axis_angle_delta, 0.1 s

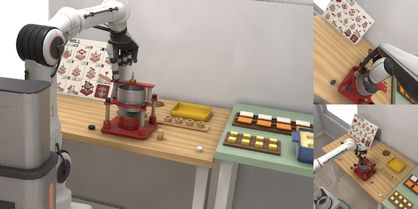R 572 -68 219, 0 -1 -100, 100 0 0, 14, tips 12 41 177, 32 90 178, 9 63 98, -14 58 89, -31 58 79. Base. Camera -944 -441 596, 95 13 -30, 16 -98 8

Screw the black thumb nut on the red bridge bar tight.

position: 0.0 0.0 0.0; gripper: 0.2; thumb: -0.9 0.9 0.0; index: 0.9 -0.8 0.0; middle: 0.0 0.0 -0.1; ring: 0.0 0.0 0.0; little: 0.0 0.0 0.0
base: 0.0 0.0 0.0
